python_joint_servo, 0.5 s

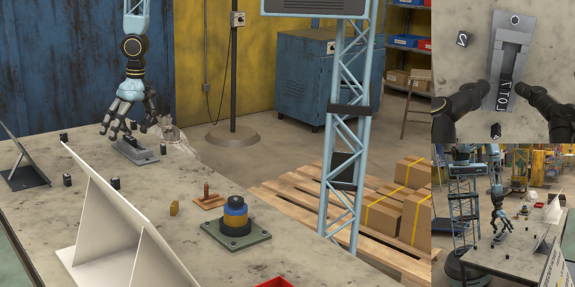R joints -21 66 2 109 9 3 -44, 585 228 91, 3 5 -100, 56 83 6, 34, tips 0 -31 176, 30 105 171, 0 27 178, -30 105 171. Torso joints 868. Camera -113 1720 651, 25 -90 -35, -96 -27 0
arm.servo_j([-0.370, 1.153, 0.027, 1.897, 0.163, 0.046, -0.760])
arm.gripper.move(0.034)
arm.move_thumb(0.000, -0.031, 0.176)
arm.move_index(0.030, 0.105, 0.171)
arm.move_middle(0.000, 0.027, 0.178)
arm.move_ring(-0.030, 0.105, 0.171)
torso.move(0.868)

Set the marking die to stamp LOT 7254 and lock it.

arm.servo_j([-0.343, 1.144, 0.060, 1.976, -0.190, 0.002, -1.093])
arm.gripper.move(0.041)
arm.move_thumb(0.000, -0.033, 0.176)
arm.move_index(0.030, 0.124, 0.157)
arm.move_middle(0.000, 0.031, 0.178)
arm.move_ring(-0.030, 0.124, 0.157)
